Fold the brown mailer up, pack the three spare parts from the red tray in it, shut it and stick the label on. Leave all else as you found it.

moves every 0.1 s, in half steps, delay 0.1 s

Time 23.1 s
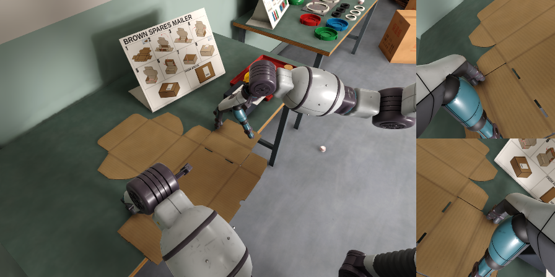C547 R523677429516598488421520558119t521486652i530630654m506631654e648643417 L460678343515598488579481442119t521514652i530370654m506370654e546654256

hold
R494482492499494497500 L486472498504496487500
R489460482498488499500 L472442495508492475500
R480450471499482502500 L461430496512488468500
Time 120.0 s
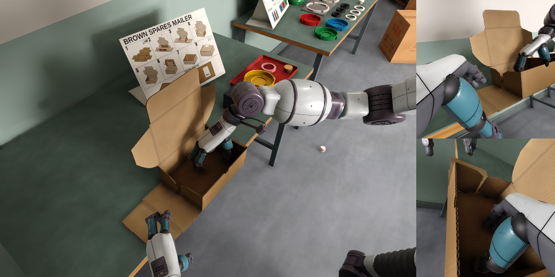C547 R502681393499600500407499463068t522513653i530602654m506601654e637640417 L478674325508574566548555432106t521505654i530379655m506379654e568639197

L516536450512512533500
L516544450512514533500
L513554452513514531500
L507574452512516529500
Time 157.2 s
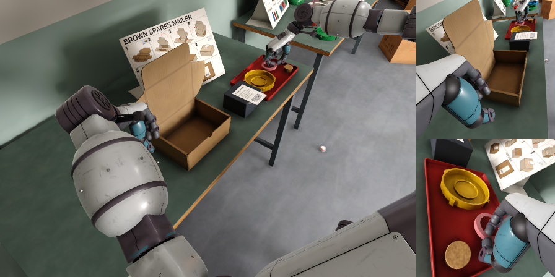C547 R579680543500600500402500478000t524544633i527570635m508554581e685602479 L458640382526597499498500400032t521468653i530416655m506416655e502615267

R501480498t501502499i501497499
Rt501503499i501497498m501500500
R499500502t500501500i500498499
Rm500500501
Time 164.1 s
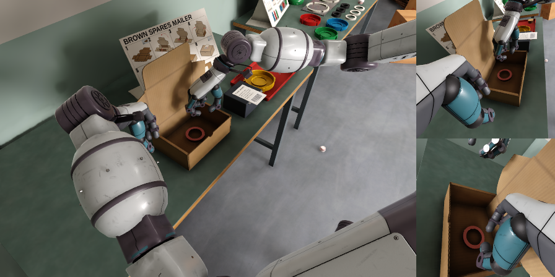C547 R496659434499600500407500464013t524535633i526582635m509554593e630621464 L458640382526597499498500400032t521468653i530416655m506416655e502615267

R559418525t500501500
R541452517
R517482507
hold
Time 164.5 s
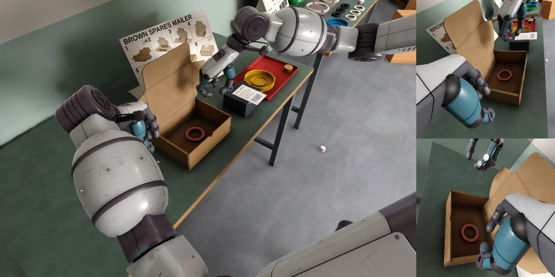C547 R506645438499600500407499464012t524535633i526582635m509554593e637616471 L459640382526597499498500400032t521468653i530416655m506416655e502615267

hold
hold
hold
Ri500500501
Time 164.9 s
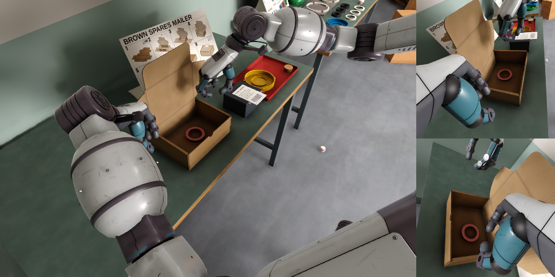C547 R505645438500600500407500464012t524535633i526582635m509554593e637615472 L458641382526597499498500400032t521468653i530416655m506416655e502615267

Rt500496506i499506508m499500506
Rt500483516i499521518m498508530
Rt502464520i500538518m497538554
Rt499463513i505539509m497569552
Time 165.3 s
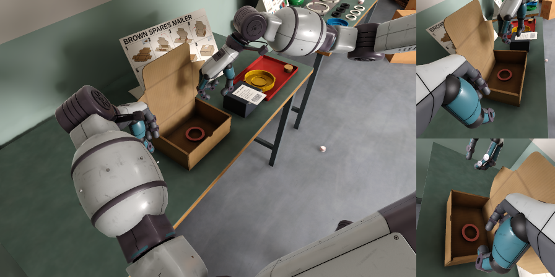C547 R505645438500600500407500464030t524525645i524596650m509556612e637615472 L458640382526597499498500400032t521468653i530416655m506416655e502615267

Rt498471503i506523501m498565530
Rt497483498i504507499m502540507
Rt498491498i501503499m501516499
Rm501506500
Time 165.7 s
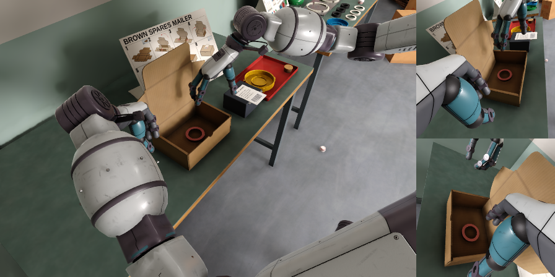C547 R506645438500600500407500464117t522489653i530627654m505626655e637615472 L458640382526597499498500400032t521468653i530416655m506416655e502615267

hold
hold
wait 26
R528500532500504500500t500509502i500493501m500497500
R556502566500508500500t500512502i500490501m500493500
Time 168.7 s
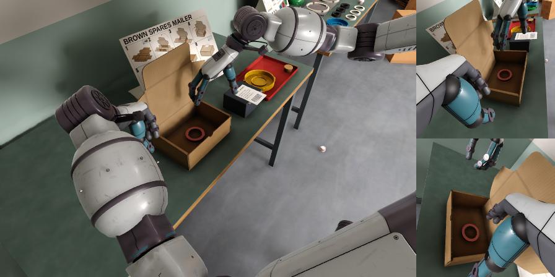C547 R505645438500600500407500464119t522487652i530629653m506630655e637615472 L458640382526597499498500400032t521468653i530416655m506416655e502615267

R576502591500510500500t500514501i500488501m500490500e591474531
R576502591500510500500t500512500i500489500m500489500
R568498595500510500500t499510500i500490500m500489500
R560502595500510500500t499510500i500489500m500489500
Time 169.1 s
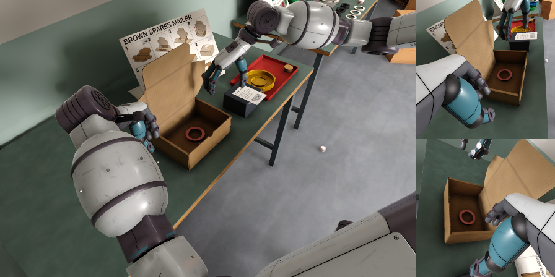C547 R518645454500600500405500470096t522502653i529616655m506620655e652611477 L458640382526597499498500400032t521468653i530416655m506416655e502615267

R548500599500508500500t500510500i500489500m500489500
R543502602501508498500t500511500i500489500m500489500
R537500608500508500500t500510500i500489500m500489500
R534504610500508500500t500509500i500489500m500489500
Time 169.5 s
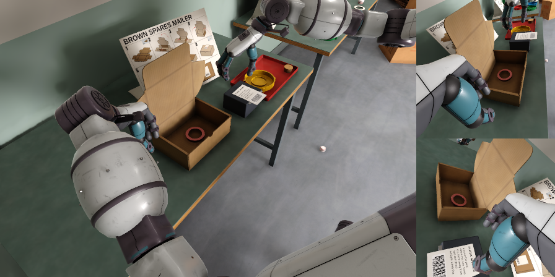C547 R528645473500600500403500476070t521514653i529602655m506606655e665606480 L458640382526597500498500400032t521468653i530416655m506416655e502615267

R532512609500508500500t500508500i500489500m500489500
R534518605501508498500t500508500i500489500m500489500
R537530600501508498500t500509500i500489500m500489500
R536536589502506501500t500510500i500495500m500489500
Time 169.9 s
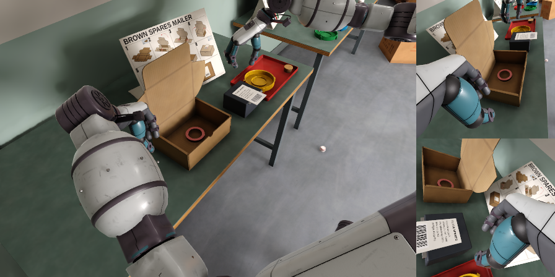C547 R535647495500600499402500481046t521524654i529588655m506593655e670602482 L458640382526597499498500400032t521468653i530416655m506416655e502615267

R525530559502504501500t500503500i501496500m500494500
Rt500504500m500496500
Rt500502499i500497499m500499499
Rt501509498i500494499m500497499
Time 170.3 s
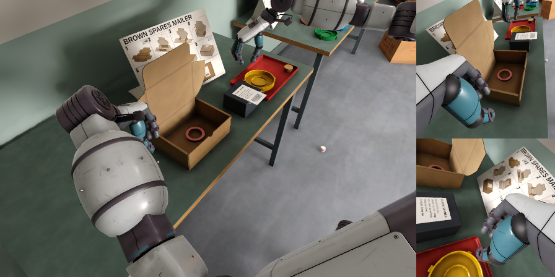C547 R540653508500600499401500484030t521531654i530582655m506583655e672602482 L458640382526597499498500400032t521468653i530416655m506416655e502615267

Rt500502500i500501500m500499500
Rt500504500i500498500m500498500
R500506500t499498501i500503501m500500501
R501530503500502500500
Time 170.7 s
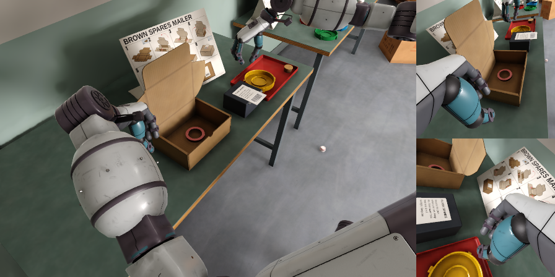C547 R540653508500600500401500484024t522536653i530579654m506581654e672602482 L458640382526597499498500400032t521468653i530416655m506416655e502615267

R501560503t500498500i500502500
R501578503500502500500e495522488
R499580502500502500500
R501578503
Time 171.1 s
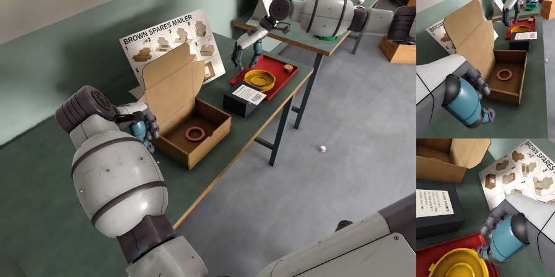C547 R540662508500600500401500485025t521535653i530581654m506581655e672605480 L458641382526597499498500400032t521468653i530416655m506416655e502615267

R501576498
R500554500
R500532500
R500518500
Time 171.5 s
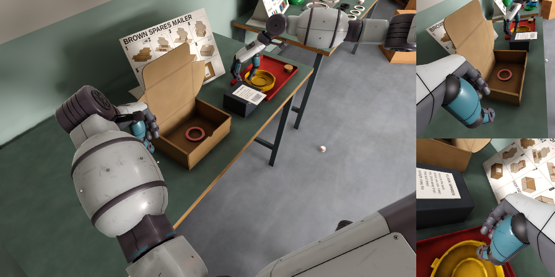C547 R540677508500600499401500486025t521535653i530581654m506581655e670610477 L458641382526597499498500400032t521468653i530416655m506416655e502615267

R500518500
R500512500
hold
hold
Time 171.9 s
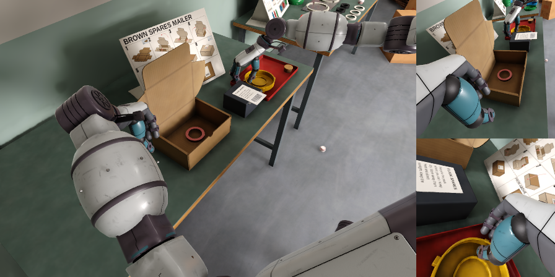C547 R540680508500600500401500486026t522535653i530581654m506581655e669611476 L458640382526597499498500400032t521468653i530416655m506416655e502615267

Rt500501500i500499500m500497499
Rt500504500i500496500m500494499
hold
Rt500504500i500496500m500495500
Rt500504500i500496500m500496500
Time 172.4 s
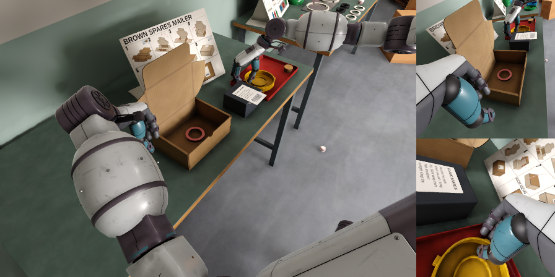C547 R540680508500600500401500486020t521537653i530578654m506576654e669611476 L458640382526597499498500400032t521468653i530416655m506416655e502615267

Rt500504500i500496500m500496500
Rt500504500i500495500m500496500
Rt500505500i500495500m500496500
Rt500505500i500495500m500501500
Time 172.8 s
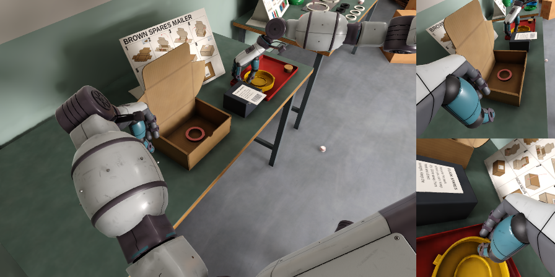C547 R540679508500600500401500486012t521540653i530573655m506572654e669611476 L458640382526597499498500400032t521468653i530416655m506416655e502615267

Rt500506500i500495500
Rt500506500i500495500
Rt500507500i500500499
Rt500507499i500501499
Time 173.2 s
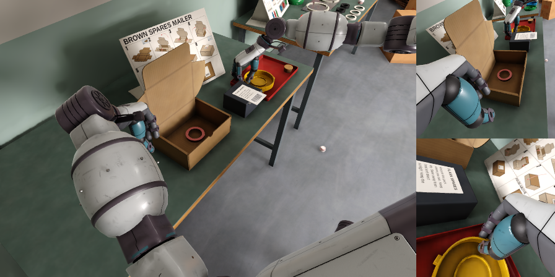C547 R540679508500600500401500486006t521544654i530569655m506572654e669611476 L458640382526597499498500400032t521468653i530416655m506416655e502615267

Rt501507497i500494498m500498499
Rt502516494i499486496m500494498
Rt503525490i499480493m500491496
Rt504528488i499482492m500490495
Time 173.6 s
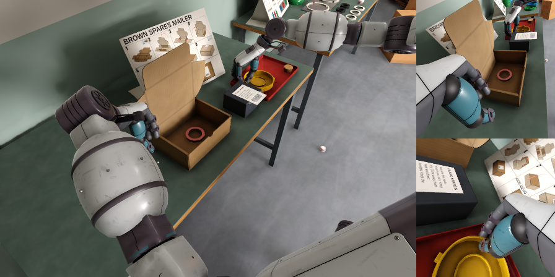C547 R540680508500600500401500486001t521548653i530566654m506573654e669611476 L458640382526597499498500400032t521468653i530416655m506416655e502615267

hold
R499500502
R500488500t503526489m501492497
R500468500t503523490i496485493m501495498
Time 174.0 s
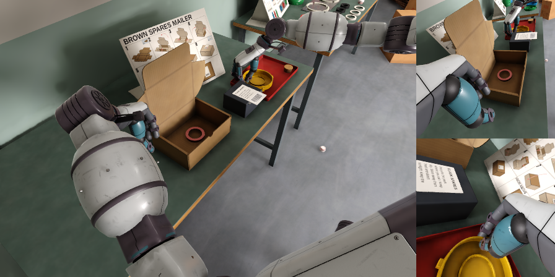C547 R540680508500600500401500486000t521550652i532564654m505569652e669611476 L458640382526597499498500400032t521468653i530416655m506416655e502615267

R499432502t502517493i497489495m501496499
R500412500t503517494
R502432501t504519493i499487495
Rt505522491i498486494m501493497
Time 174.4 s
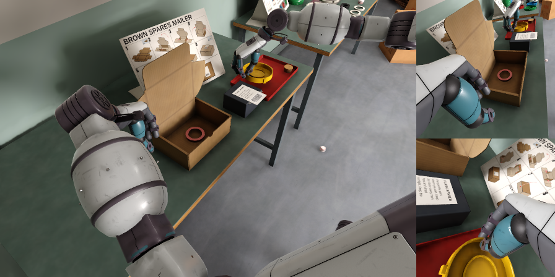C547 R539668508500600500401500486000t520550652i531564654m506570653e671607479 L458640382526597499498500400032t521468653i530416655m506416655e502615267

Rt505524490i498484493m501492497
Rt505526489i499483492m501492496
Rt506526489
R492482485
